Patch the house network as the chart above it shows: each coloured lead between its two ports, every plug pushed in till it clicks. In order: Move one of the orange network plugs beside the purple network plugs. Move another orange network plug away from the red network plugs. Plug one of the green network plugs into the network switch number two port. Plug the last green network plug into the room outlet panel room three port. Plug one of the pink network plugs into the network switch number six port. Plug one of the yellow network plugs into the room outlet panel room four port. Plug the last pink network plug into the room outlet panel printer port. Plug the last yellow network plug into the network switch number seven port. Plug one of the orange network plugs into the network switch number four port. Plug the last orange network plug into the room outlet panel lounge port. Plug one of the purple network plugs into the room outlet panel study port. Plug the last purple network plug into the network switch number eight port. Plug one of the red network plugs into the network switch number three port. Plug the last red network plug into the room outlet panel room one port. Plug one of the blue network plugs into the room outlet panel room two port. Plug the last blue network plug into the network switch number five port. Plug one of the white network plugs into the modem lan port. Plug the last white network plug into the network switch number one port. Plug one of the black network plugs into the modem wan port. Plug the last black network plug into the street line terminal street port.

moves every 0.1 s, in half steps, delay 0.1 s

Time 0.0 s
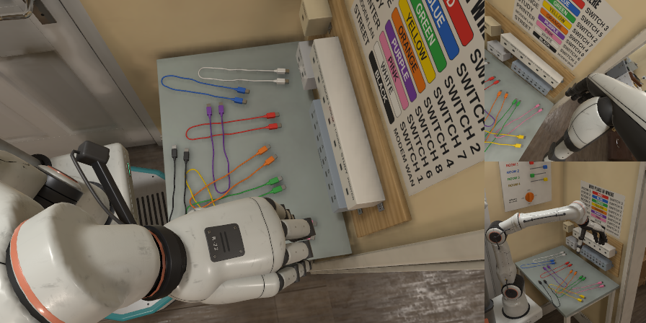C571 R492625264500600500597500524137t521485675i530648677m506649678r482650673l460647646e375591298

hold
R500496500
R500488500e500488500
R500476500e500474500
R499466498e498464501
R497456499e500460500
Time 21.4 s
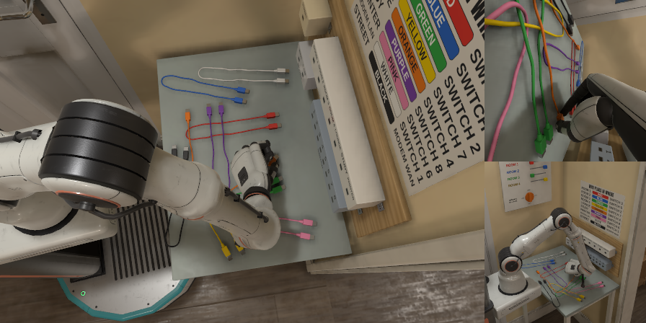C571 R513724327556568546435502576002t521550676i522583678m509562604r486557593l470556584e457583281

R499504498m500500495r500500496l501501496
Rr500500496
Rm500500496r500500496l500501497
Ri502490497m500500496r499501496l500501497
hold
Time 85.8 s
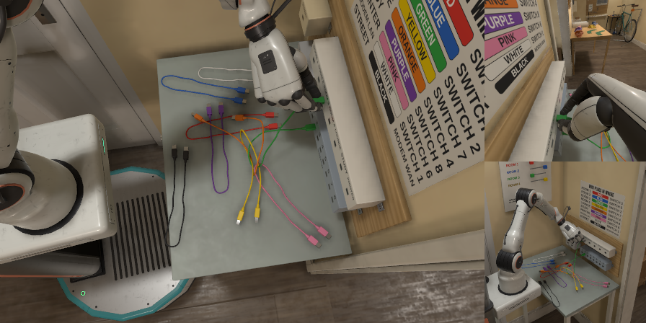C571 R536668347564577500495504400000t519553676i522583679m510564590r485561580l468559573e426563326

Rt501506498i501493498
Rt499500500i500501500
Rt499499500i499501500
Rt500499500i500502500
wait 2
Rt500500499
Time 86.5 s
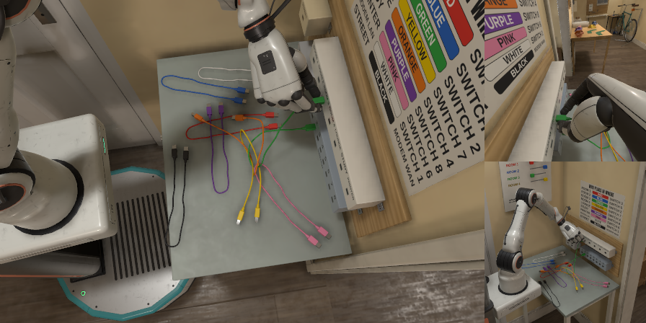C571 R536668347564577500495504400004t519550676i523585679m510564590r485561580l468559573e426563326

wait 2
R496494497
R495486498
R487480498
R466476496
R443476488t500500501m500500503r500499502l500499502
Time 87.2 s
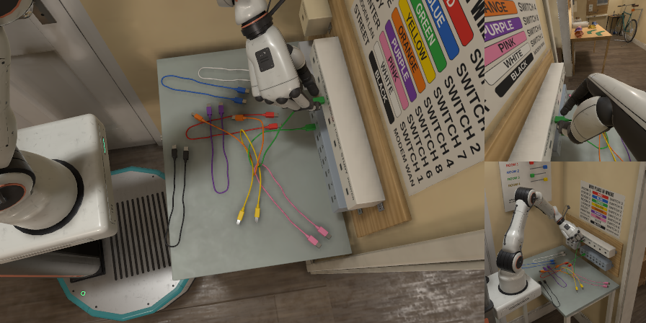C571 R534665347564577500495504400004t519550675i523586679m510564590r485561580l468559573e425561325

R437490459498506501500t501499501m500497506r500497505l501497504
R446514429496512502500t502499501i500499499m499498510r500497509l502496506
R477540408496518500500m499499506r500499506l501498507
R503558396496522500500t501497500i499501499m500500504r500499504l501500505
R519572392496522500500t501497500i499503500m500500503r500500503l500501504
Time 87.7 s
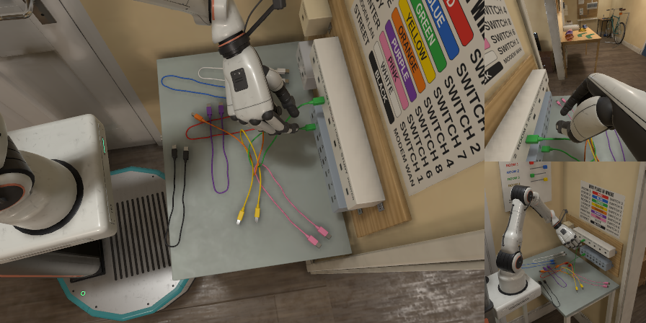C571 R522669330563577493486502401003t521549676i523585678m509561599r486558588l469555580e418556320

R525574400493518499500m500500503r500500503
R530582404493516499500m500500503r500500503l501500503
R533588409495514498500t500499500m500500503r500500503
R533588414497514495500m500500503r500499502
R533590414499514489500m499501503r500499502
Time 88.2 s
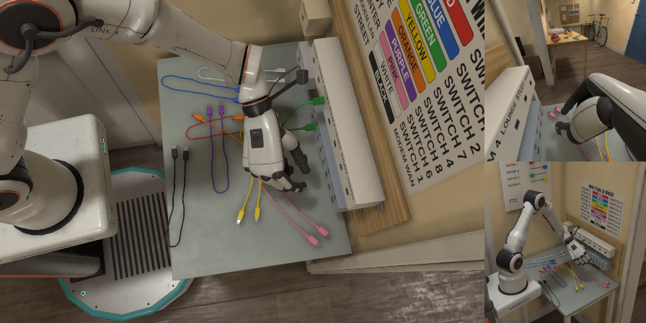C571 R530691304562576479471498404007t521546676i522588678m509561603r486558592l470556584e435566320

R532588421500514484500
R532588428502514483500
R529580445502510487500
R523570463
R514546479
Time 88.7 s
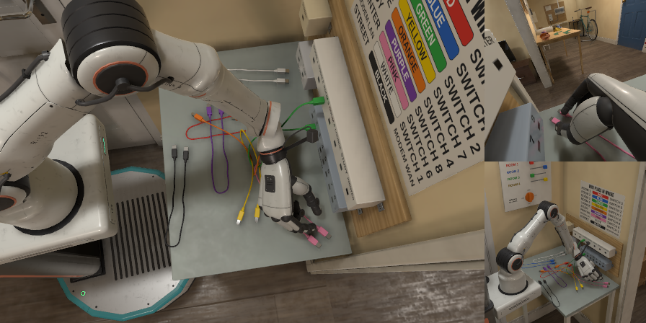C571 R540714285567569472460502408008t521546676i522588678m509562605r486557594l470556585e454584317

R508526489
R504510495
R499502498i501500500
hold
hold
hold
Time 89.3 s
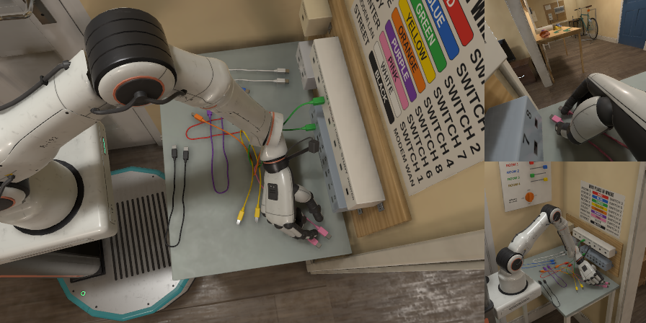C571 R541720283567569473460503408008t521546676i523587678m508562605r486557594l470556585e458590316

hold
R500498500i499500500
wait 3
R499506503499502498500
R501514502
R507514496
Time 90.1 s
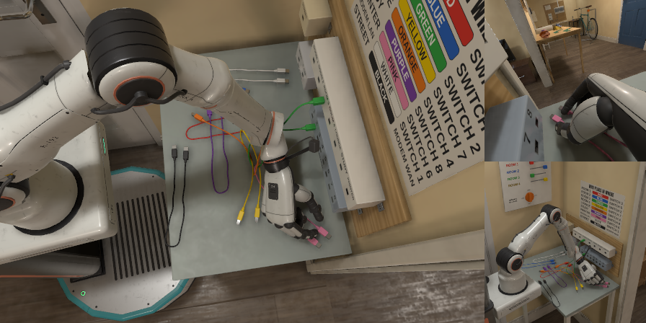C571 R542721284568568472460502409008t521546676i522588678m508562605r486557594l470556585e459592317

R512508489
R514506483
R516504484
R510504490
R503504496
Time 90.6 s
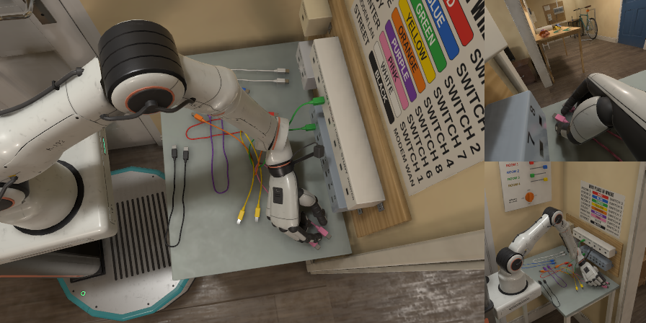C571 R545723281568568472459502409008t521546676i522587678m508562605r486557594l470556585e461595316

hold
hold
Rt500504500i501495500
Rt499504500
Ri500495500
Rt499501500i499499500
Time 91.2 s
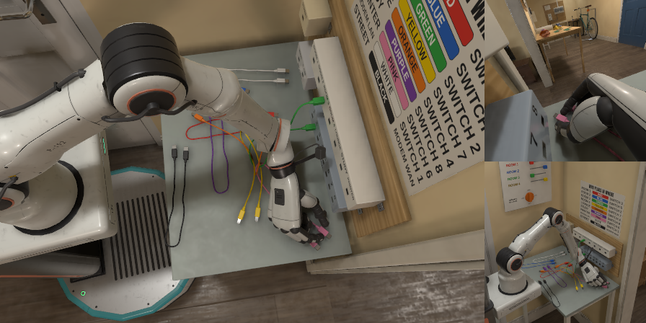C571 R546724280568568472460502409005t523548677i523584678m508562605r486557594l470556585e461595315

Rt499503499i500496499m500500499r500500499
Rt500507498i501493498m500500496r500500496l500500497
Rt500508497i501492497m500499495l501500496
Rt500509498i501491497m500500495r500500496l501501496
Rm500500495r500500496l501501496
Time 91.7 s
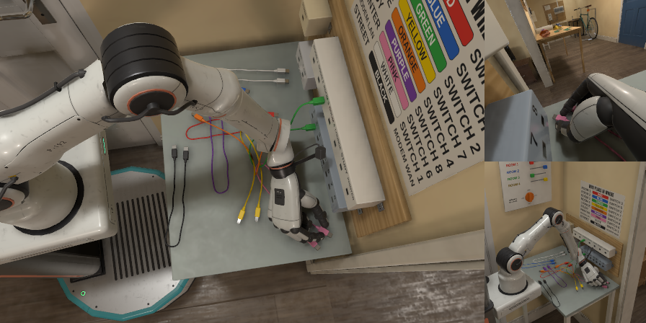C571 R546724280568568472460502409002t523549676i523582678m509562602r486557591l470556582e461595315

R497502499m500500496r500500496
Rm500500496r500501496l500501497
Rt499508498m500500496r500501496l500501497
hold
Rm500500496r500501496l500501497
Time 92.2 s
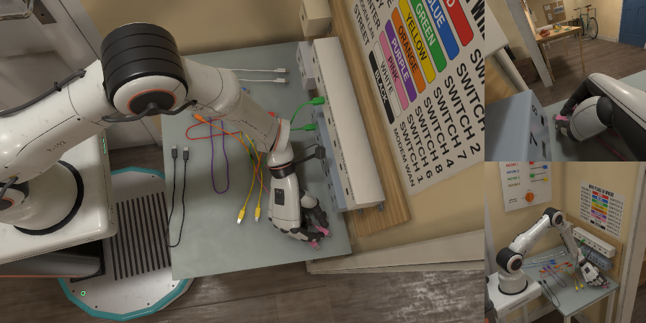C571 R546724280568568472460503409002t523550676i523582678m509563596r486558585l470558577e461595315

Rm500500496l500501497
R497500499t499511497i501489497m500500496
R496496500m500501497r499502498l500501498
R490486503t500512496i502488496
R485472506t500510497i502490497r499502499
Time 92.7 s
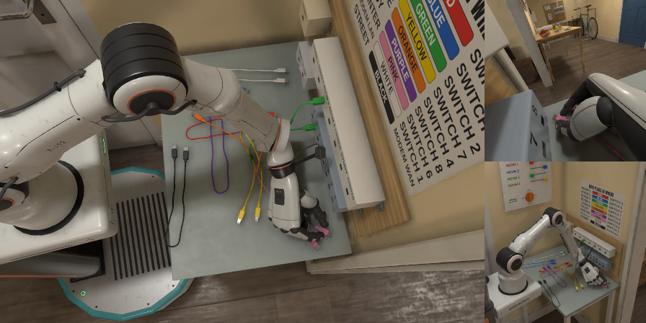C571 R545724281568568472459503409001t522550676i522582678m509563590r486559581l469559573e461595315

R476458515500496500500t501506498i501494498m500500499r500502499
R465452528500488500500t502505499i501495499m500500501r500501500l501499501
R458452541500474500500r500500501
R457454551502460499500t502507499i501494498
R460454556503450496500t502508498i501492497
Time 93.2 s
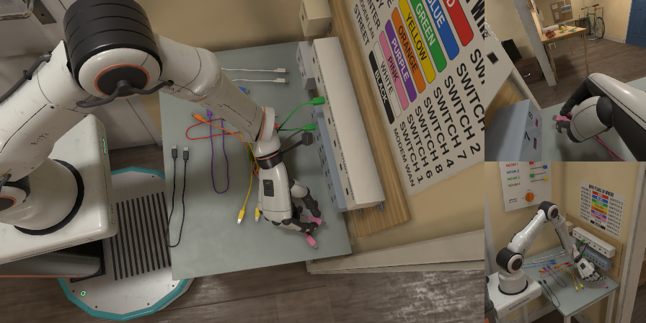C571 R538713287570568479469502405002t521550676i523582679m509564590r486561580l469559573e453583317

R463446557503444496500t502509498i501490497m500500499r500501499
R470446553503444496500t502510497i501489497l500501499
R475446550503446496500t502511496i501488496
R492460541502456499500t502512496
R521478530502472499500
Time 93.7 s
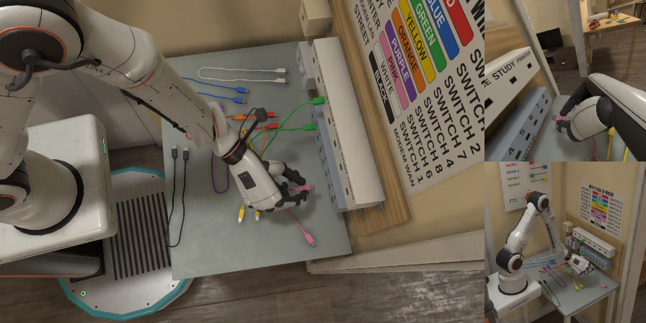C571 R530700304574566516518504402001t521550676i523581678m509564590r486561580l469560572e437565313

R535494518502488499500
R532500508t503510497i502491497m500500499
R516500500500498500500t503512497i502490497
Rt503510497i501491497r499500499
R499498498t502506498i500494498
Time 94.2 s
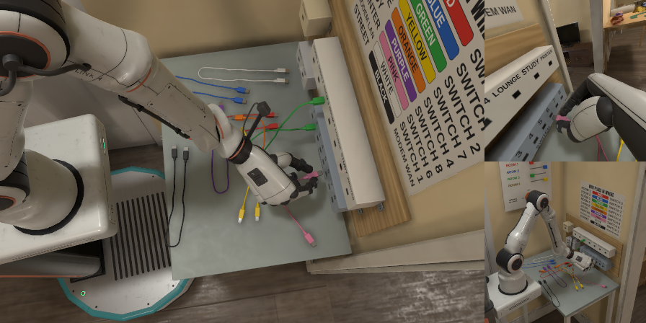C571 R536698310571566526531504405002t521550676i523581678m509564589r486561580l469560572e437564310

Rt502505499i500495498m500500501r500500501l501499501
Rm500500502
Rm500499503r500499502l501499502
hold
hold
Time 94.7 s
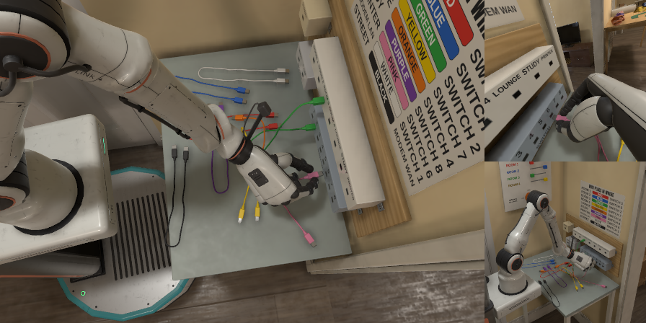C571 R536698310571566526531504405002t522550676i523582678m509564591r486561581l469559573e437564310

hold
hold
hold
hold
hold
hold
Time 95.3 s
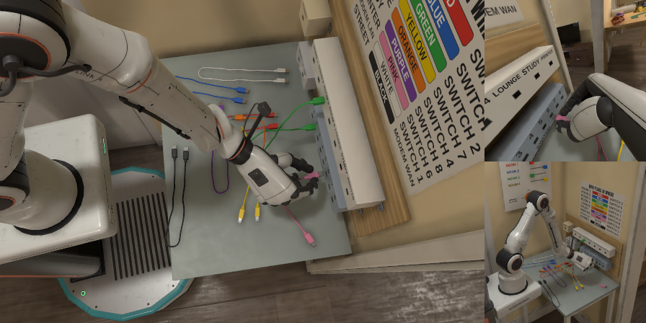C571 R536698310571566526531504405002t522550676i522582678m509563592r486560582l469559574e437564310

hold
R499498498501504502500
R502498499505506504500
R504496500505506504500
R504496498505506504500
R501498497506506506500
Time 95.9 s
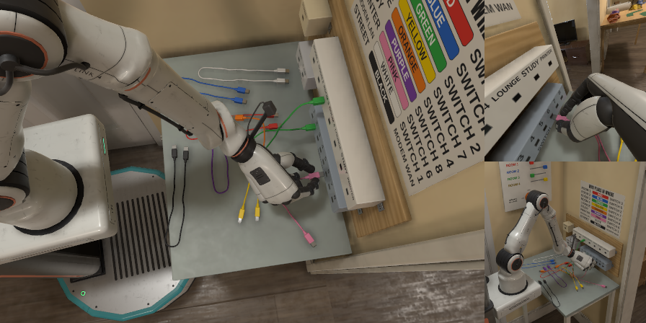C571 R537697310570567525527507404002t522550676i522582678m509563592r486560582l469559574e436564310

R501498497506506506500
R504498500
R507498501
R507498501
R506498499
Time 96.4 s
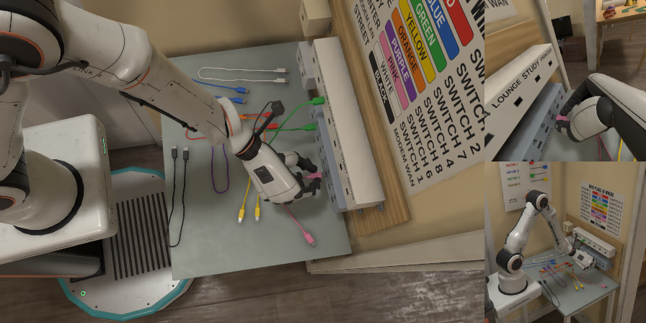C571 R538697310569568525524511403002t522550676i522582678m509563592r486560582l469559574e436563310

hold
hold
hold
R503498501t502509498i501492498m500500501r500500501l501500501
R507498501t503513496i502488496m500501500r500501500l501500500
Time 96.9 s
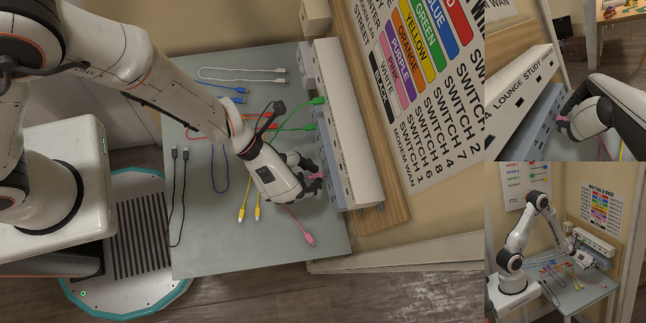C571 R539697310569568525524511403002t522550676i523582678m509563592r486560582l469559574e436563310

R509498500t503515495i502486495m500501499r500501499l500500499
R512498501t504517494i503483494m500501498r500501498
R513500502t504520493i503480493r500501498l500501498
R512502505t505522492i504478491
R515500506t505525491i505475490m500500499
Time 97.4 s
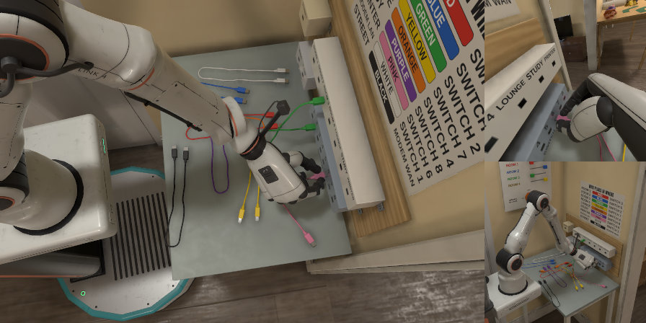C571 R540698310569569524523511403000t521552676i523581678m509564590r486561580l469559573e437564310

R517500507t505527490i505472489r500500499
R517502507i505472488
R517500507t503527490
Ri503471488
hold
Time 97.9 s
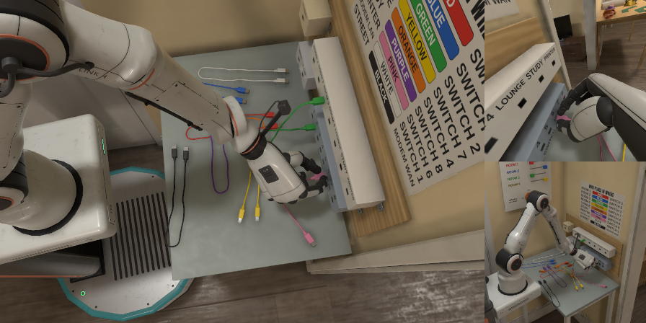C571 R541697310569569524523511403000t520553675i532574676m509564589r486561580l469560572e437564310

Ri496481491
Rt505524491i496483492
R505500502t505521493i495486494
R496498497t506519494i497487494
R491502496t503510497i499490496m500499503r500499502l501499502
Rt501497501i499502500m500499506r499499506l501498505
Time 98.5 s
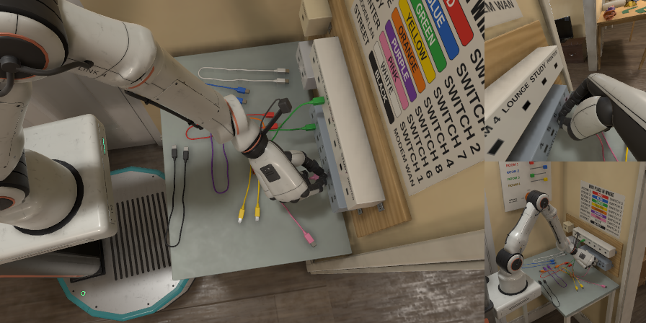C571 R541696310569568524523511403000t520559674i526574676m509564589r486561580l469559572e437564310

Rt501490503i498509502m499500511r500495510l502496509
Rt501490503i498510502m499499511r500497511l501497509
Ri498508502
R495498498m500499505r500500503
R485496497t500499500r500500502l500500502
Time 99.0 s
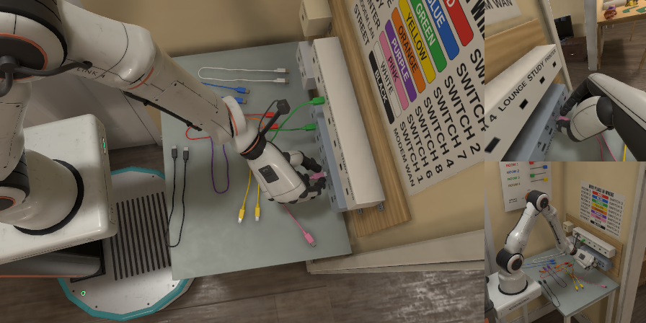C571 R540697310569568525524511403003t521549677i523584678m508562603r486557592l470555583e436564310

R475492495i499500500m500500502
R473496496
R478502496
hold
R496500500
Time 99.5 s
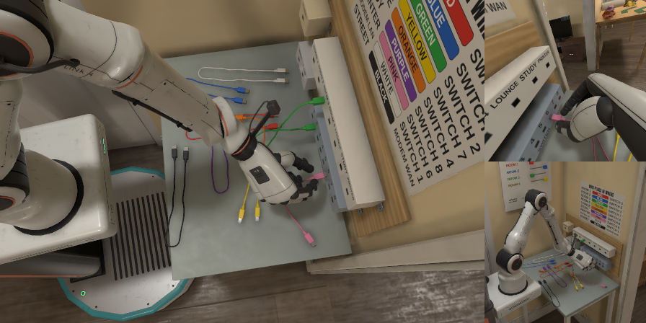C571 R535697309569568525524511403004t521549677i522585679m509562605r486557594l469555585e434562310

hold
hold
R498504496
R498508496502502499500
R498510496
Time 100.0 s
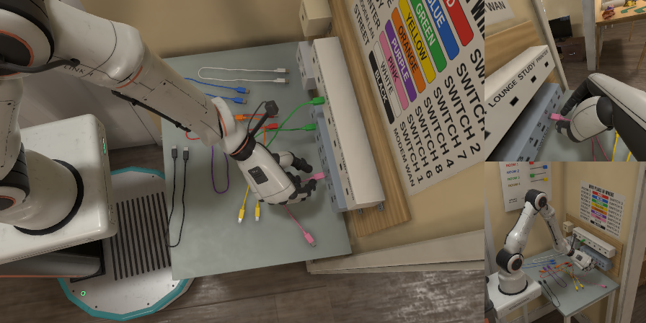C571 R535697309569568525524511403004t521549677i522585679m509562605r486557594l469555585e434562310

R498508496
R496506497
hold
hold
R499498498t500503500i501496500
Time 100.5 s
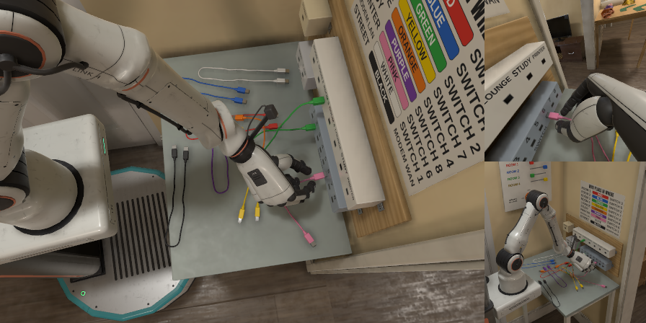C571 R535699309569568524523512403004t521549677i522585679m509562605r486557594l469555585e436563310

Rt500505500i501494500
Rt500505500i501494500
Rt500505500i501493500
Rt500505500i500499500
Rt500502500i500500499
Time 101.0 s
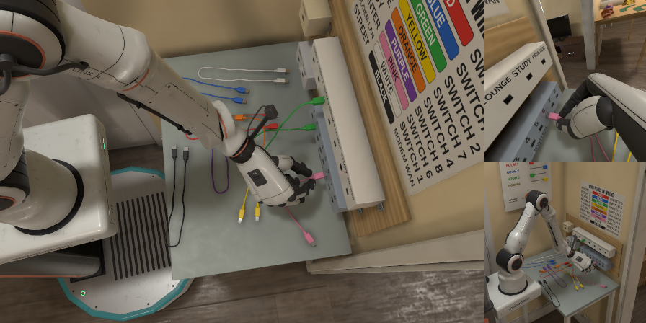C571 R535699309569568524523512403000t521554677i523579679m509562605r486557594l469555585e436563310

Rt501509497i502488496m500500498r500501498l501500499
Rt501517494i503479493m500499495r500500496l501501496
Rt502523491i504473490r500500496
Rm500500495r500500496l501501496
Rm501500495r500500496l501501496
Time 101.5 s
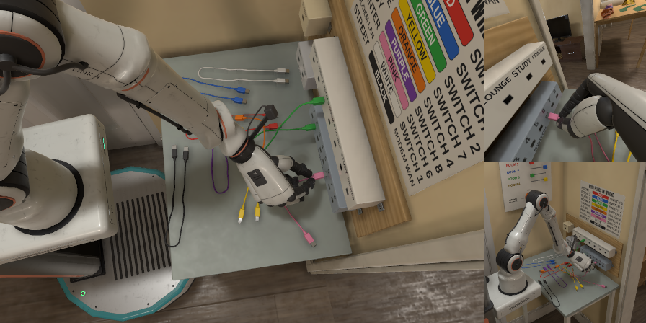C571 R535699308569568524523512403000t521555677i523576678m509561601r486557590l470556581e436563310

Rr500500496
Rm500500496r500501496l500501497
R500498500m500500496r500501496l500501497
R503494505
R506490511m500500496r499501496l500501497
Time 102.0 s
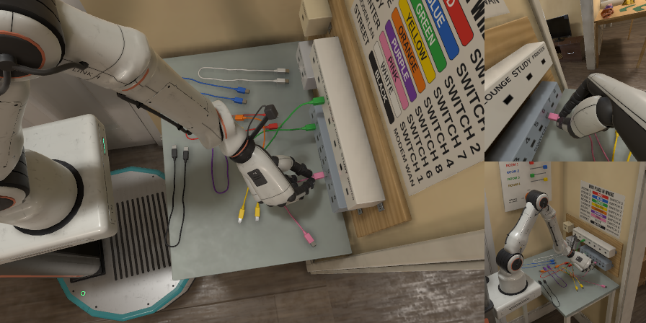C571 R535699309569568524523512403000t521555677i523576678m509561594r486558584l470558576e436563310

R513490511
R518494508m500501497r499501497l500501498
R522498506t502518494i503481493m500502498r500502499
R523496508499498498500t502513496i503485495m500502500r500502500l500500501
Rt502509497i502490497m500500503r500501502l501499502
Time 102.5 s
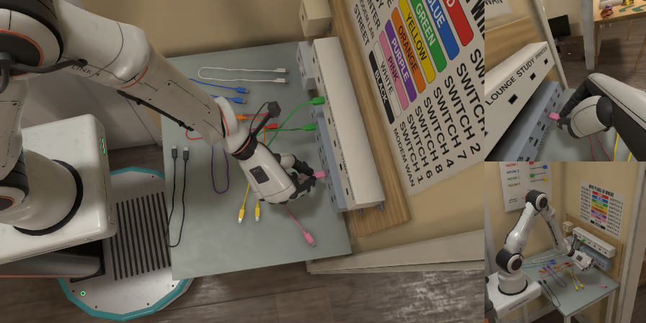C571 R536699310569569524522512403000t520555677i523576679m509563590r486559580l469559573e436563311

Rt502510497i502489497m500499505r500500503l501499503
R515500506t501507498i501491497r500499504l501499503
R515498506t502508498i502490497m500500504r500499504l501499503
Rt502509497i502489496
Rt502511497i502488496
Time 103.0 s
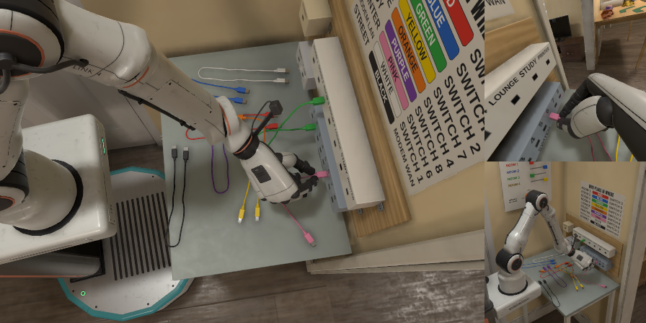C571 R536698310569569524522511403000t520555677i523577679m509562596r486559585l470557577e436563311

R513498507
R505498502t502512496i502486495m500500499r500500499l500500499
R499500498t502512496
R497500499t502508497i502491497m500499501r500500501l501500501
Rt501500499i500501499m500500503r500500503l501498504
Rt500494500i499507500m499502506r499500505l501497505
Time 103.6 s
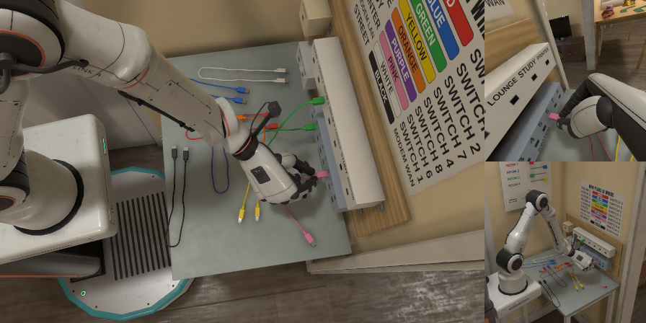C571 R536698310569568524523511403000t521555677i523576679m509562596r486559585l469557577e436563310

Rt500494500i499508499m499502505r499501505
Rt500494500i499507499m500500503r500500503l500500503
Rt500498500i499504500m500499502r500500503
Ri499501501r500499502
Ri500500501m500499502l501501501
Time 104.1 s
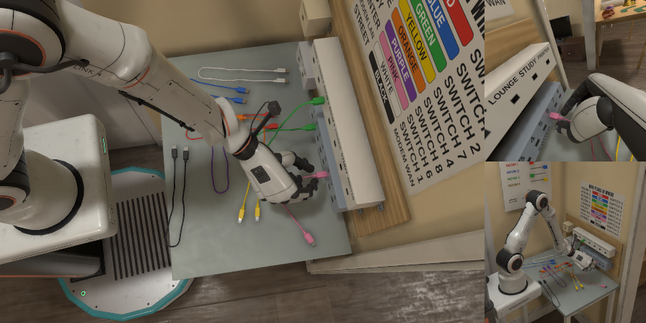C571 R536698310569568524523511403005t521548676i522585677m509563603r486559592l470555583e436563311

Rr500499501
R498494496m500499502
R495488496
R487482493
R467474489
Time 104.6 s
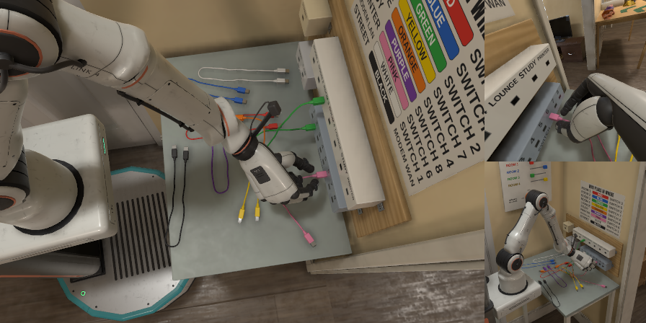C571 R536697309569568524523511403004t521548676i522585678m509562605r486558594l470556584e435563310

R444474485495498503500
R430482484481488510500
R433498486466480521500
R455512488454472532500
R476520493448468538500t500498500i499502500
